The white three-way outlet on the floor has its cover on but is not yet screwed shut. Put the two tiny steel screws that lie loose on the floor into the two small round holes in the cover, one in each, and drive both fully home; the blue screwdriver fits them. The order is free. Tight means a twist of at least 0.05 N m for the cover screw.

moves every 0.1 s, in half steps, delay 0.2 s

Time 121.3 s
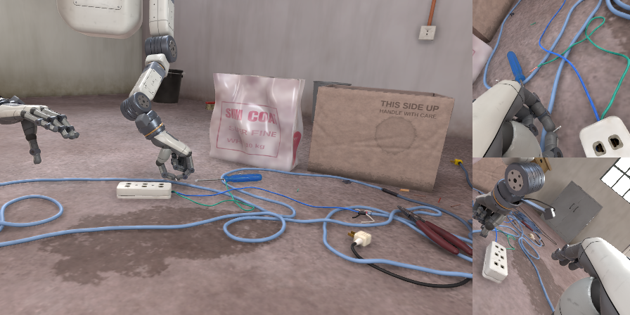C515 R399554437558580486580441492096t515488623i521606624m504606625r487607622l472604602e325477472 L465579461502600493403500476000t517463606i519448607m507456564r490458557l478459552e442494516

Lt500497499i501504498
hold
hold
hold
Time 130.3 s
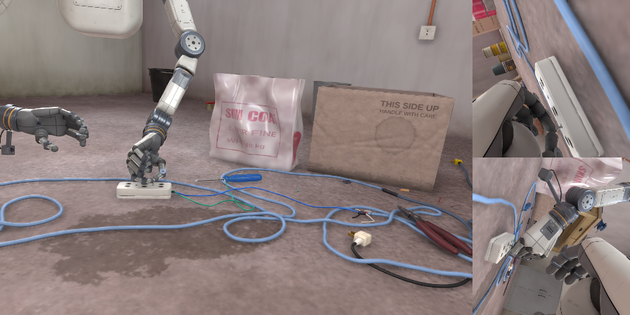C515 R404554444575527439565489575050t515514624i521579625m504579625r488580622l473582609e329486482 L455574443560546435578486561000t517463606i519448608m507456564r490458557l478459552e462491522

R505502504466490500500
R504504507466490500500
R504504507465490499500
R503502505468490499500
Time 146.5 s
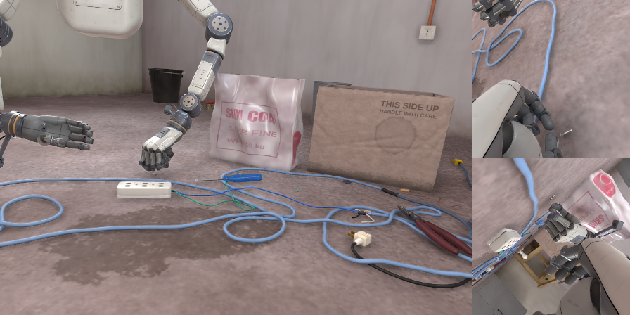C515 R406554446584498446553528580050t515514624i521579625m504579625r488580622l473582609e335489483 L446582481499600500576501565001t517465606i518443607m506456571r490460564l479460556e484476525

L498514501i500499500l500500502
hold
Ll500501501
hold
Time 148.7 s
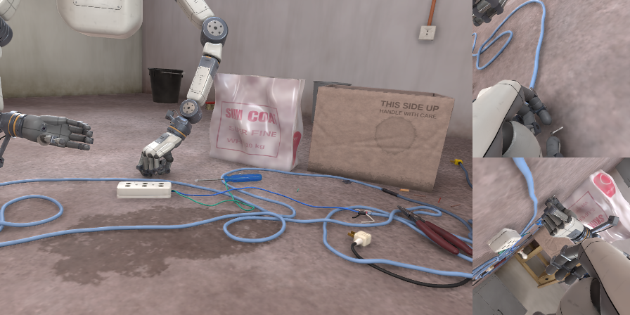C515 R406554446584498446553528580050t515514624i521579625m504579625r488580622l473582609e335489483 L446585482499600500579501562007t517469606i518438607m506457574r490460566l478461559e481479524

Li500505500
Li500505500
Lt500504500i500505500
Li500505500
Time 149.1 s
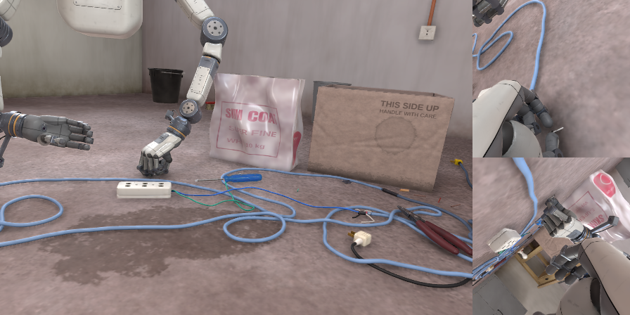C515 R406554446584498446553528580050t515514624i521579625m504579625r488580622l473582609e335489483 L445585482499600500579501562000t517464606i518442608m506457574r490460566l478461559e480480524

Li500505500
Lt500501500i500501500
Lt500497499i500502499m500500499r500499499
Lt501495498i501503498m500500497r500500497l501500497
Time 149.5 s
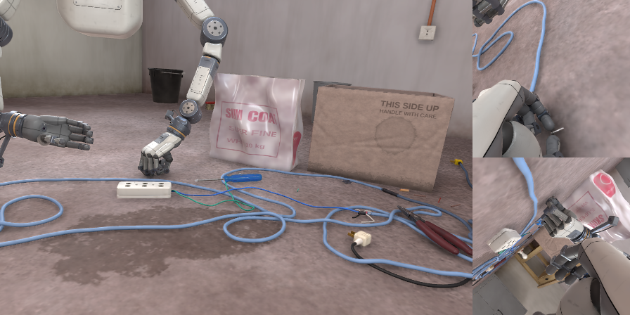C515 R406554446584498446553528580050t515514624i521579625m504579625r488580622l473582609e335489483 L445585481499600500579501562001t517467606i519446608m506457574r490460566l478461559e480480524

hold
Lt500497499m500500497r500500497
Lt500498500i500502500m500500497r500500497l501499498
Lm500500497r500500497l500500498
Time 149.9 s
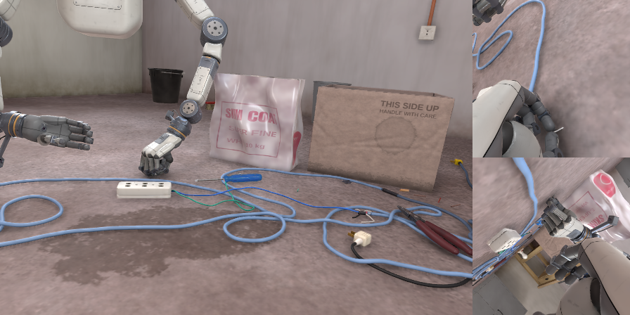C515 R406554446584498446553528580050t515514624i521579625m504579625r488580622l473582609e335489483 L446585482499600500579501562000t518464605i520448606m506457571r490460563l479461557e480480524

Lm500500497r500500497l500500498
Lt500497499i500503499m500500497l500500498
Lm500500497r499499498l500499498
hold
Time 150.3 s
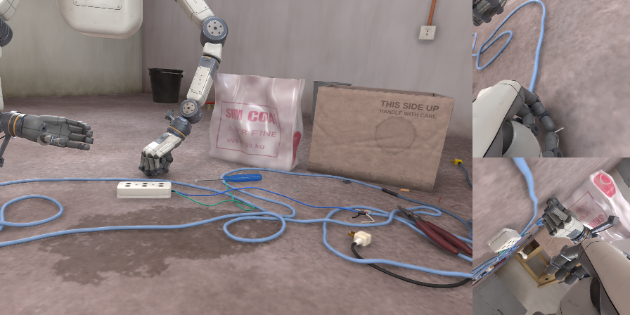C515 R406554446584498446553528580050t515514624i521579625m504579625r488580622l473582609e335489483 L446585482499600500579501562000t518464605i519448607m506456568r491460560l479460554e480480524

Lm500499498l500499499
Lr500498499
hold
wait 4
L501496502
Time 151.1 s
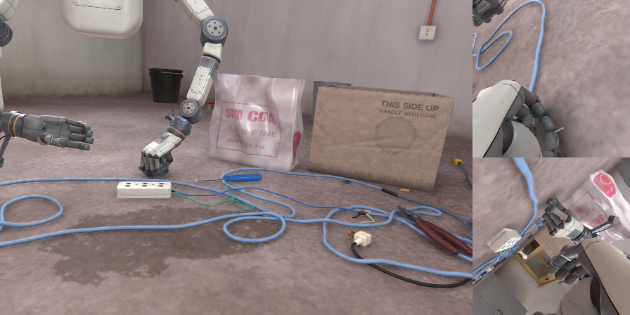C515 R406554446584498446553528580050t515514624i521579625m504579625r488580622l473582609e335489483 L446585482499600500579501562000t517463605i519448607m506455564r490458557l478459552e480480524

L501490502
L499484498
L501482497
L500482500
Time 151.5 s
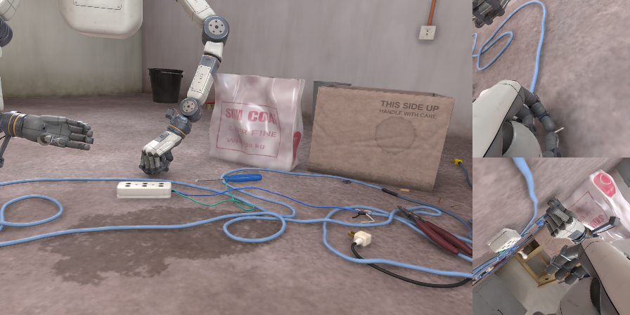C515 R406554446584498446553528580050t515514624i521579625m504579625r488580622l473582609e335489483 L446584482500600500579500562000t517463606i519448607m506455564r490458557l478459552e482479524

L501482502
L498482501
L500482500
L500490500
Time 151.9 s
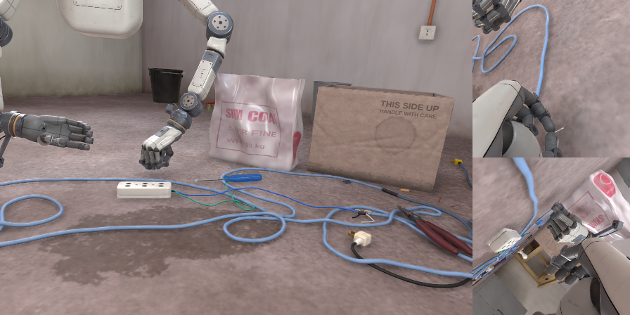C515 R406554446584498446553528580050t515514624i521579625m504579625r488580622l473582609e335489483 L446580482500600500579500562000t517463606i519448607m506455564r490458557l478459552e485475524

hold
hold
L501484486490500490500
L505468472479500482500
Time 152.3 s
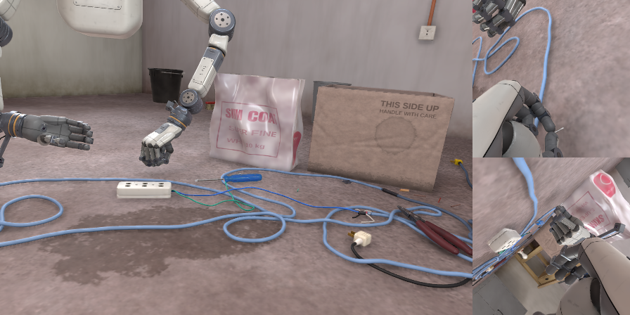C515 R406554446584498446553528580050t515514624i521579625m504579625r488580622l473582609e335489483 L446578482500600500579500562000t517463606i519448607m506455564r490458557l478459552e486473524

L507460467474498478500
L506462465474498478500
L507470462474498478500
L507482459474498478500
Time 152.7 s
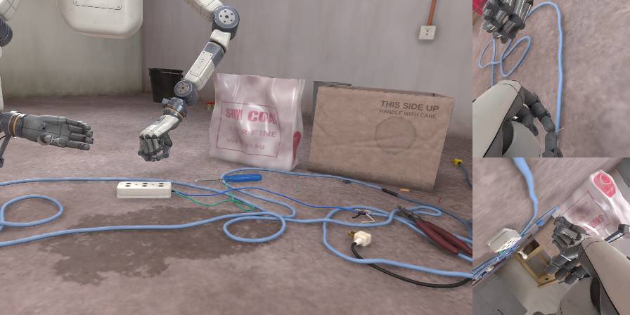C515 R406554446584498446553528580050t515514624i521579625m504579625r488580622l473582609e335489483 L447571476513598485578499562000t517463606i519448607m506455564r490458557l478459552e489471526

L506494458473498476500
L505502456474498478500
L508506457474498478500e471532505
L508504457471500477500e469532501
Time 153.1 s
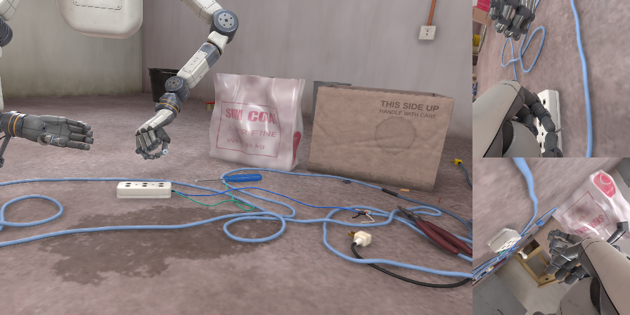C515 R406554446584498446553528580050t515514624i521579625m504579625r488580622l473582609e335489483 L449568466530590467577498564000t517463606i519448607m506455564r490458557l478459552e488473529

L505504456472500479500e466534500
L507506455474498478500
L507506455473498476500
L507506455473498476500
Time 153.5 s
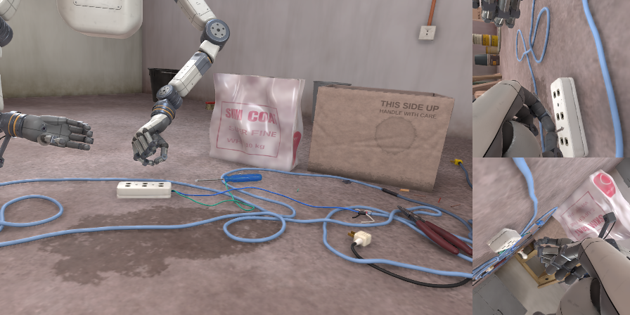C515 R406554446584498446553528580050t515514624i521579625m504579625r488580622l473582609e336489483 L452568456544575451576498565000t517463606i519448607m506455564r490458557l478459552e481480530

L508506457474498478500
L508506457475498480500
L505512468480500484500
L503518480488500491500
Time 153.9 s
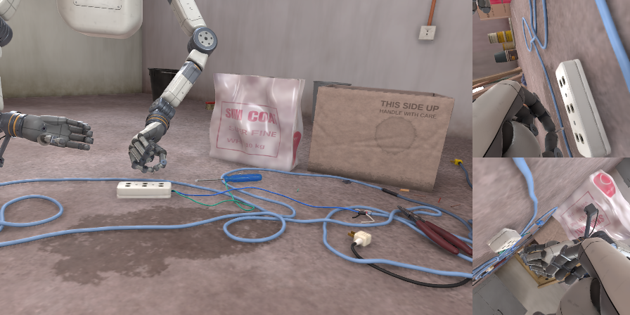C515 R406554446584498446553528580050t515514624i521579625m504579625r488580622l473582609e335489483 L454569446556556439575498567000t517463606i519448607m506455564r490458557l478459552e471487527

L501518490495500496500
L501514497
L500510500
hold
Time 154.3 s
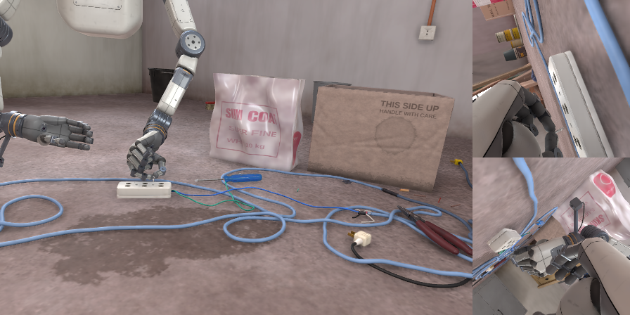C515 R406554446584498445553528580050t515514624i521579625m504579625r488580622l473582609e335489483 L455572442559547435574498567000t517463606i519448607m506455564r490458557l478459552e463490522

hold
hold
L500504504496498502500
L499506507494496506500
L498508505
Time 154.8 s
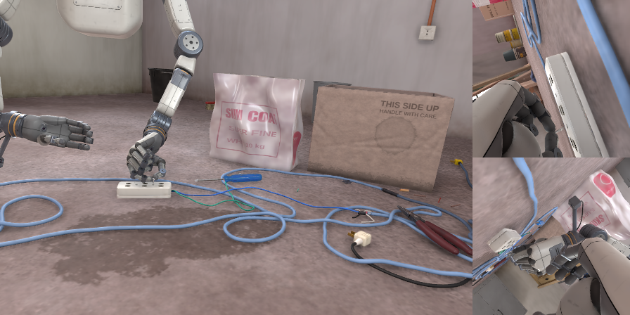C515 R406554446584498445553528580050t515514624i521579625m504579625r488580622l473582609e335489483 L455573442559547435574498567000t517463606i519448607m506455564r490458557l478459552e461491521

L501506502
L497504504498500501500
L496502505
L495502507
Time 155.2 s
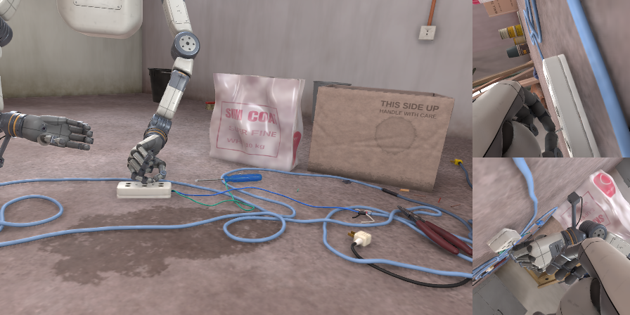C515 R406554446584498446553528580050t515514624i521579625m504579625r488580622l473582609e335489483 L455574443559547435573502568000t517463606i519448607m506455564r490458557l478459552e459492520

L497498506
hold
L500500500i501504498
hold
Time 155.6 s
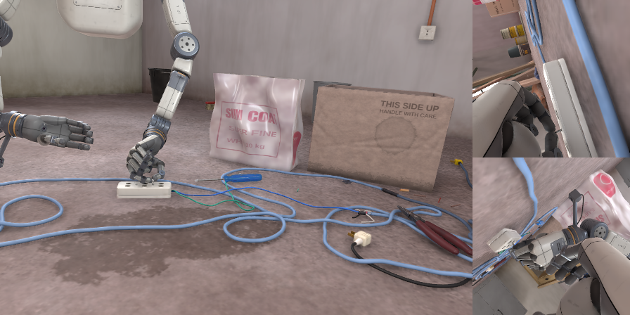C515 R406554446584498446553528580050t515514624i521579625m504579625r488580622l473582609e335489483 L454574444559547434573503568000t517463606i519448607m506455564r490458557l478459552e459492521

hold
hold
L499500498
L500500496
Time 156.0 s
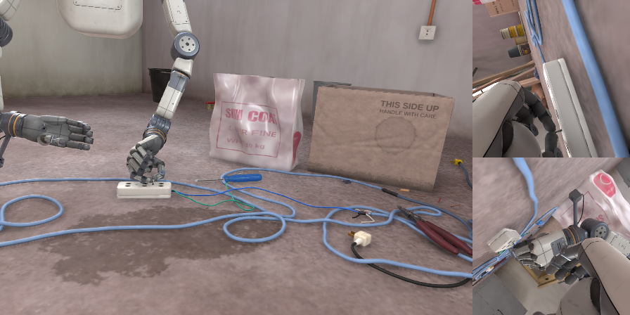C515 R406554446584498446553528580050t515514624i521579625m504579625r488580622l473582609e335489483 L454574444559547434573503568000t517463606i520448607m506455564r490458557l478459552e459492521

hold
hold
hold
L502500499
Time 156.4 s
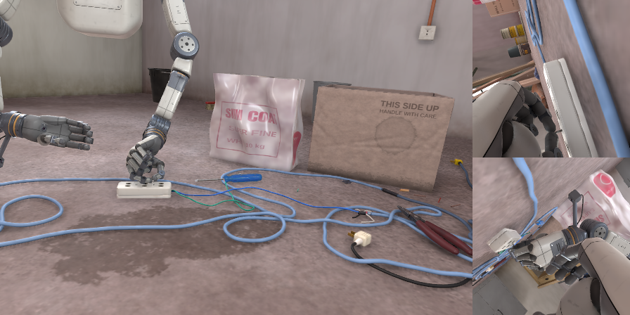C515 R406554446584498446553528580050t515514624i521579625m504579625r488580622l473582609e335489483 L454574443559547434573503568000t517463606i520448607m506455564r490458557l478459552e458492521

hold
L502502499
hold
L500502500
hold
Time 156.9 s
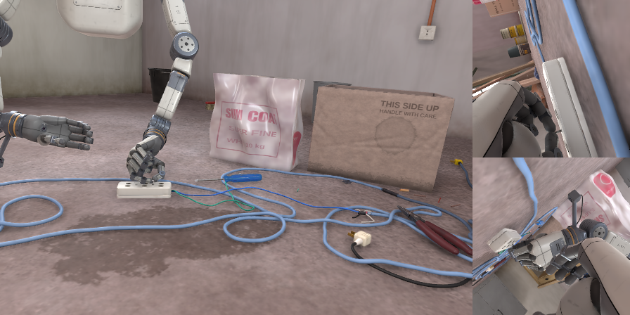C515 R406554446584498446553528580050t515514624i521579625m504579625r488580622l473582609e335489483 L454575443559547434573503568000t517463606i520448607m506455564r490458557l478459552e458492521

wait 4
L499502503
hold
L500502500
hold
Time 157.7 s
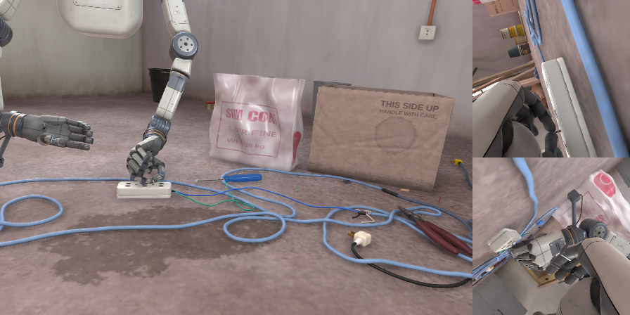C515 R406554446584498446553528580050t515514624i521579625m504579625r488580622l473582609e335489483 L454575443559547434573503568000t517463606i520448607m506455564r490458557l478459552e458492521

hold
hold
L500502500
L498504501
hold
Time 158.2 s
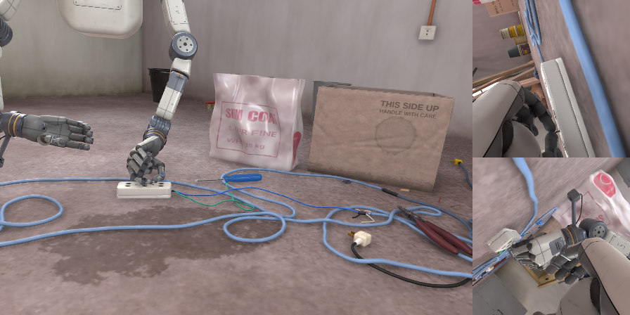C515 R406554446584498446553528580050t515514624i521579625m504579625r488580622l473582609e335489483 L454575443559547434573503568000t517463606i520448607m506455564r490458557l478459552e457492520

L499502503
hold
hold
hold
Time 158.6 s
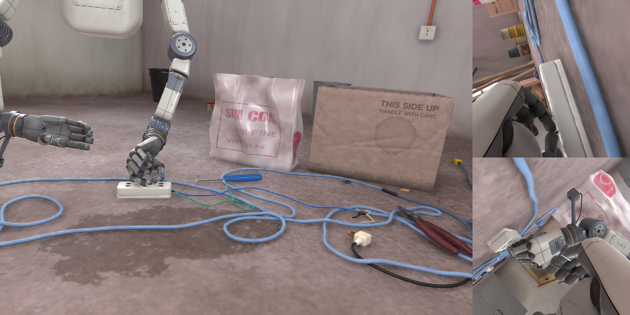C515 R406554446584498446553528580050t515514624i521579625m504579625r488580622l473582609e335489483 L454576444559547434573503568000t517463606i520448608m506455564r490458557l478459552e456492520

Lt500498500i500502499
Lt499500500i500501500
Lt500502500i500498500
Lt500505501i500496500
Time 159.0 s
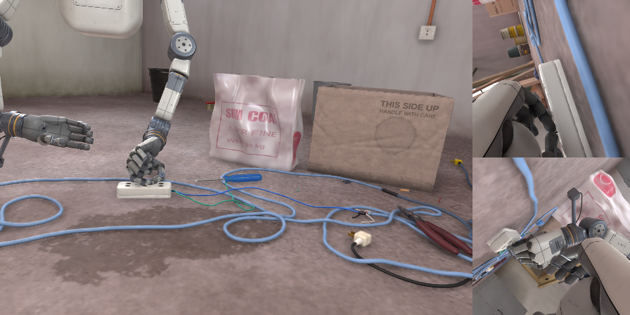C515 R406554446584498446553528580050t515514624i521579625m504579625r488580622l473582609e335489483 L454576444559547434573503568000t517464606i519448608m506455564r490458557l478459552e456492520

Lt500508500i499489500m500501502r500500502l500500502
Lt501504500m500501505r500500503l500500503
Li499494500m500500506r500501504l500501503
Lt500499500m500500506r500500504l500500503
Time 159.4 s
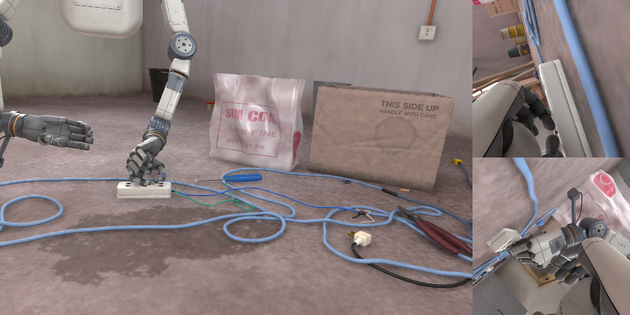C515 R406554446584498446553528580050t515514624i521579625m504579625r488580622l473582609e335489483 L454576444559547434573503568003t517468606i519444608m506456565r490458558l478459553e456492520

Lm500500505r500500502l500500502
Lr500500502l500500502
Lr500500502
hold
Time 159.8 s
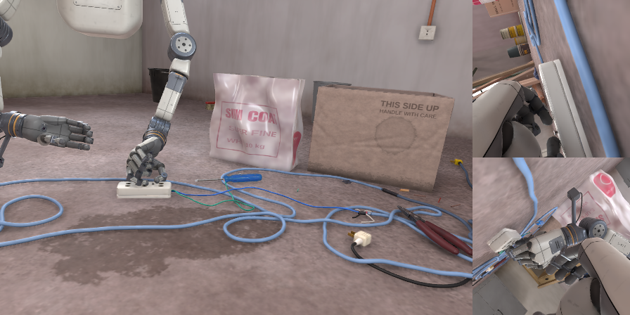C515 R406554446584498446553528580050t515514624i521579625m504579625r488580622l473582609e335489483 L454576444559547434573503568007t517469606i518438608m506456572r490458563l478459557e456492520

L498498501m500500501r500500502l501500501
L494490506r500501501
L493482508
L493476508r500501501l500501501
L493474508
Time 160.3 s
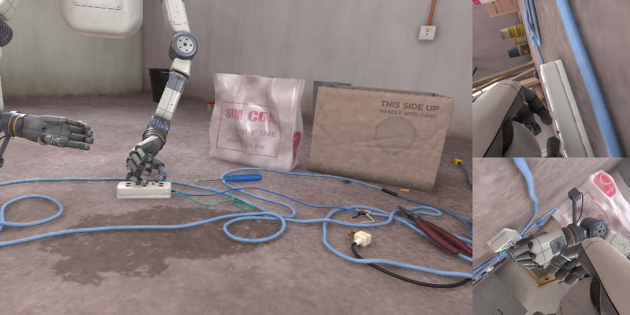C515 R406554446584498446553528580050t515514624i521579625m504579625r488580622l473582609e335489483 L453575444559547434573503568007t517469606i518438608m506457574r490459565l479460558e458492521

L492470507
L495476503
hold
L501498502
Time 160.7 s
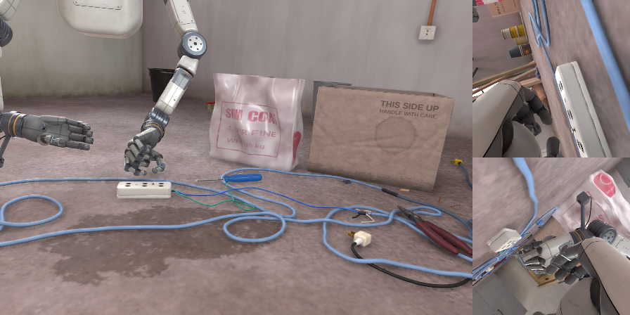C515 R406554446584498446553528580050t515514624i521579625m504579625r488580622l473582609e335489483 L452569446559547434573503568007t517469606i518438608m506457574r490460566l478461559e465491526

hold
L500500500
L508492510499490507500
L523478529500474521500
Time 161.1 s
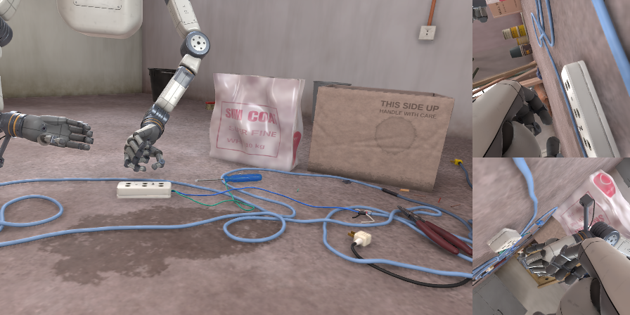C515 R406554446584498446553528580050t515514624i521579625m504579625r488580622l473582609e335489483 L452568446559547434573503568007t517469606i518438608m506457574r490460566l478461559e466490527

L538472543500464530500
L545474548499458532500
L547484547498454533500
L547502545498454533500
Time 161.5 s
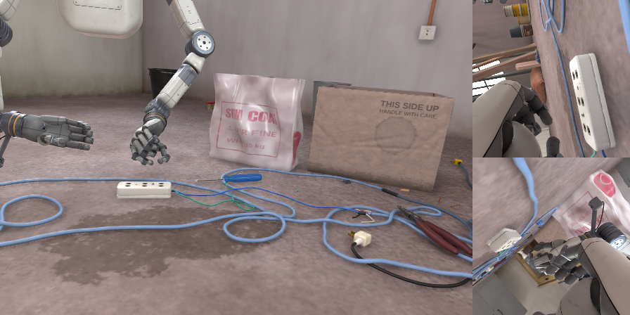C515 R406554446584498446553528580050t515514624i521579625m504579625r488580622l473582609e335489483 L456564452562555444560512579007t517469606i518438608m506456574r490460566l478461559e470489533

L546514543498456533500
L546516543499456535500
L548516542499456535500e511490519
L549516544499456535500e514490517
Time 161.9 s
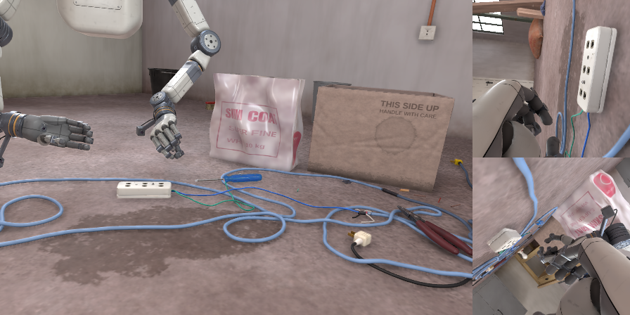C515 R406554446584498446553528580050t515514624i521579625m504579625r488580622l473582609e335489483 L467564463562570465526524593007t517469606i518438608m506456574r490460566l478461559e473487541

L547516545500456534500
L549516544499456532500
L549518544499456532500
L549518544499456535500
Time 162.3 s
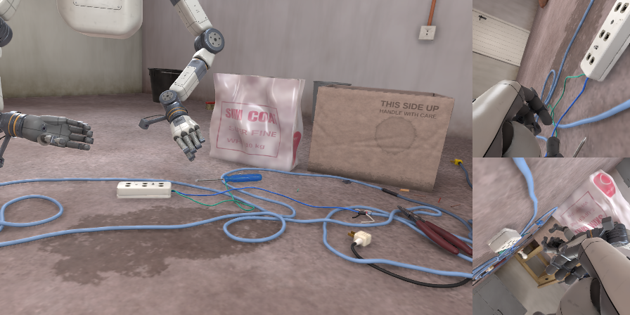C515 R406554446584498446553528580050t515514624i521579625m504579625r488580622l473582609e335489483 L477568473549585483487527596007t517469606i518438608m506456574r490460566l478461559e476485546

L550518545499456535500
L552518545500456534500
L552518545500456534500
L551518547498456533500
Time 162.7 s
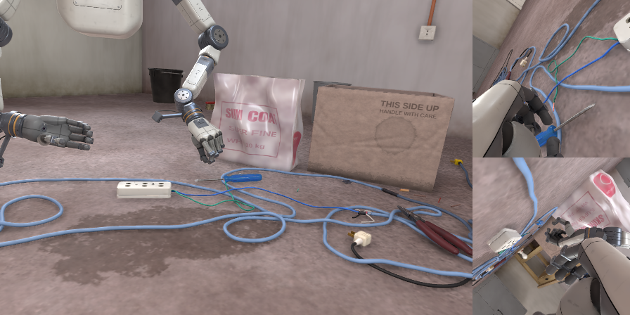C515 R406554446584498446553528580050t515514624i521579625m504579625r488580622l473582609e335489483 L487573484529596495450519585007t517469606i518438608m506456574r490460566l478461559e479482550

L544524542499462528500
L532536528500472521500
L517540514500486512500
L507534505e485518481
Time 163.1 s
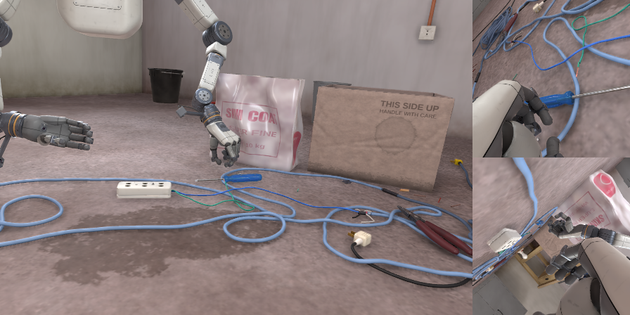C515 R406554446584498446553528580050t515514624i521579625m504579625r488580622l473582609e335489483 L496578494505600500423504564007t517469606i518438608m506456574r490460566l478461559e482478553

L502522499
L497510499
hold
hold
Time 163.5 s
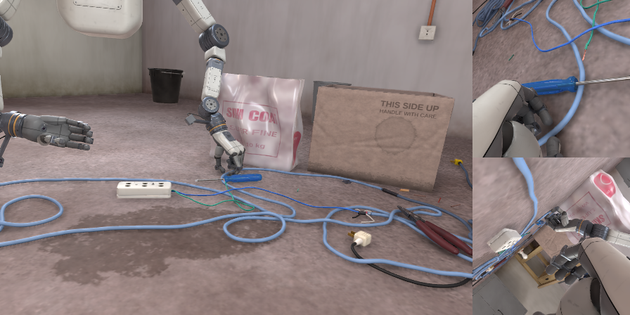C515 R405554446584498445553528580050t515514624i521579625m504579625r488580622l473582609e336488483 L499585495500600500419500559007t517469606i518438608m506456574r490460566l478461559e479482550

L500500500
hold
L500500500500498500500
hold
L490500508
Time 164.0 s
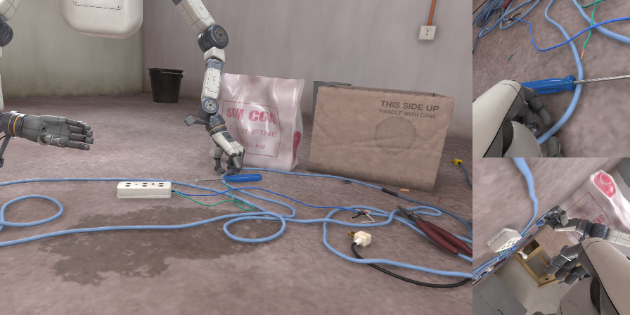C515 R406554446584498446553528580050t515514624i521579625m504579625r488580622l473582609e336489483 L498585495500600500419500559007t517469606i518438608m506456574r490460566l478461559e478482550

L479500516
L474498519
L476494518
L487484509
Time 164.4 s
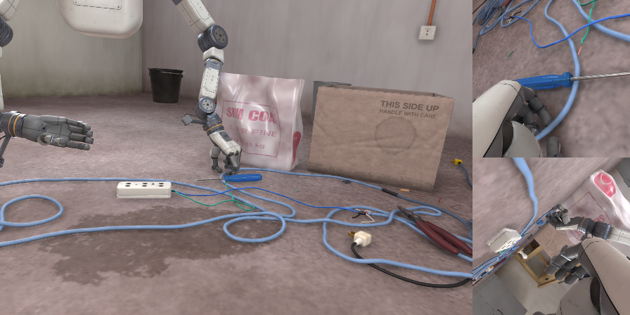C515 R406554446584498446553528580050t515514624i521579625m504579625r488580622l473582609e336489483 L496585497500600500419500558007t517469606i518437608m506456574r490460566l478461559e478482551

L496474502
L502480499i499501499
L500492500
hold
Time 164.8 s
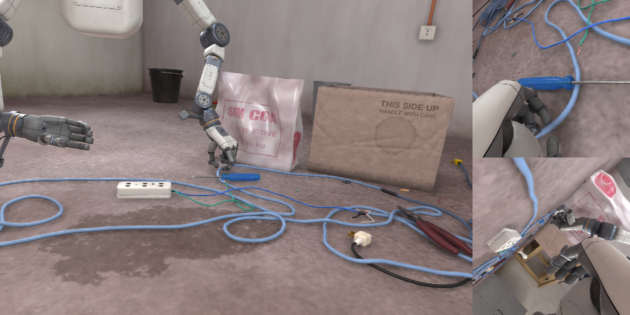C515 R406554446584498446553528580050t515514624i521579625m504579625r488580622l473582609e336489483 L493581499500600500419501558007t517469606i518437608m506456574r490460566l478461559e479480555

hold
hold
L527500499
L549500498
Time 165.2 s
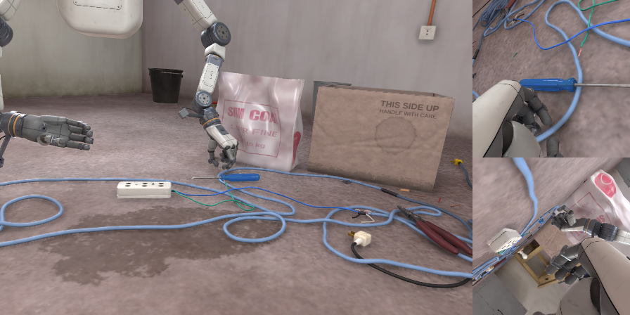C515 R406554446584498446553528580050t515514624i521579625m504579625r488580622l473582609e336489483 L493581499500600500419500558007t517469606i518437607m506456574r490460566l478461559e480479555

L557500496
L549500498
L530498500
L510500501
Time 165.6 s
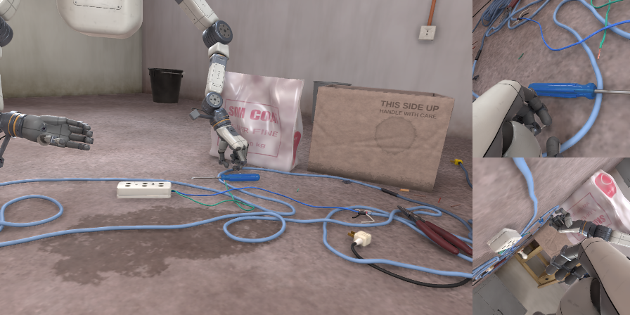C515 R406554446584498446553528580050t515514624i521579625m504579625r488580622l473582609e336489483 L503581499500600500419500558007t517469606i518437607m506456574r490460566l478461559e482478554

hold
L499500498
hold
L504502500
L514508501
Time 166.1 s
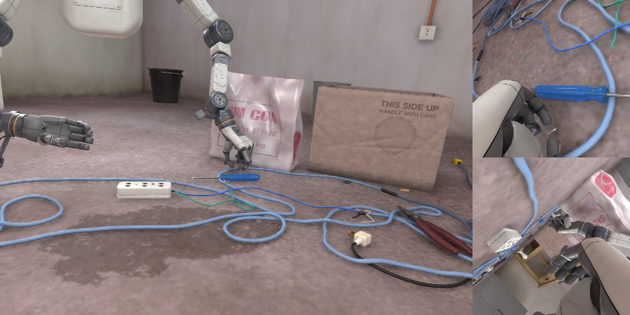C515 R406554446584498446553528580050t515514624i521579625m504579625r488580622l473582609e336489483 L505581499500600500419500558007t517469606i518437607m506456574r490460566l478461559e482478553

L522514502500498500500
L517520502
L510520501500498500500
hold
